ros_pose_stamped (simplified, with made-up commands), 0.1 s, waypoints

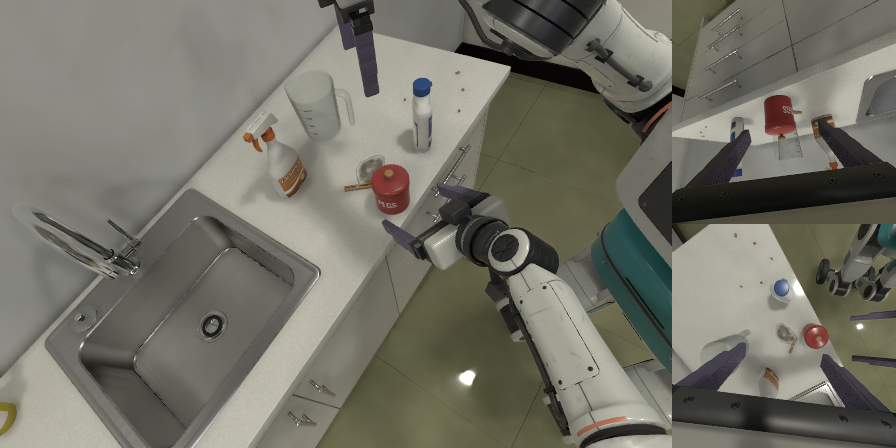R 406 -482 1125, 0 0 -100, 0 100 0, 128. L 387 -266 952, 24 -77 -58, 95 30 0, 115. Camera 501 81 1554, 5 -52 -85, -95 25 -21
right_pose: {position: {x: 0.4061, y: -0.4816, z: 1.1252}, orientation: {x: 0.000, y: 1.000, z: -0.001, w: 0.000}}
right_gripper: {position: 0.1280}
left_pose: {position: {x: 0.3868, y: -0.2656, z: 0.9516}, orientation: {x: 0.528, y: 0.717, z: -0.270, w: 0.368}}
left_gripper: {position: 0.1150}

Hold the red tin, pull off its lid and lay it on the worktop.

right_pose: {position: {x: 0.4062, y: -0.4816, z: 1.1251}, orientation: {x: 0.000, y: 1.000, z: -0.001, w: 0.000}}
left_pose: {position: {x: 0.3957, y: -0.3051, z: 0.9049}, orientation: {x: 0.555, y: 0.666, z: -0.321, w: 0.382}}
